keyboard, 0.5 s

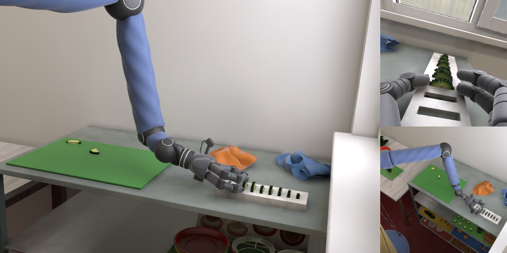R 186 473 1172, 92 22 -33, -30 -16 -94, 48, tips 0 -36 159, 15 33 160, -15 36 162. Base. Camera 515, 1 26 97, 100 -5 0

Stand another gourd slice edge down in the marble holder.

> a1 r6 w1 z3 thumb 0 -1 2 index 0 4 5 middle 0 0 1
